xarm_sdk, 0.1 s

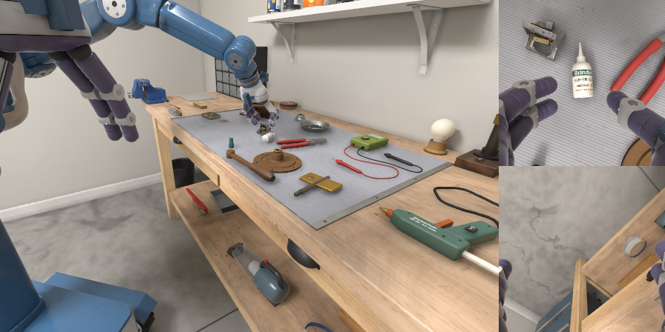R 662 -225 214, 0 0 -100, 0 100 0, 126, tips 0 -75 146, 12 74 147, -12 74 147. L 739 410 79, 21 44 -87, 90 -44 -1, 45, tips 0 32 146, 12 -30 147, -12 -30 147. Camera 878 -405 305, -20 88 -43, 97 23 0
right.set_servo_cartesian([662.2, -224.9, 213.6, 180.0, 0.3, -180.0])
right.set_gripper_position(850)
right.move_thumb(0.0, -74.9, 145.6)
right.move_index(11.5, 73.6, 146.7)
right.move_middle(-11.5, 73.6, 146.7)
left.set_servo_cartesian([738.6, 409.6, 79.1, -179.6, -29.3, 64.0])
left.set_gripper_position(302)
left.move_thumb(0.0, 31.7, 145.7)
left.move_index(11.5, -30.3, 146.7)
left.move_middle(-11.5, -30.3, 146.8)

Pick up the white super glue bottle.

right.set_servo_cartesian([661.9, -224.9, 212.8, 180.0, 0.2, -180.0])
left.set_servo_cartesian([741.0, 410.2, 81.7, -180.2, -29.8, 64.9])
left.set_gripper_position(306)
left.move_thumb(0.0, 31.9, 145.8)
left.move_index(11.5, -30.7, 146.8)
left.move_middle(-11.5, -30.7, 146.8)
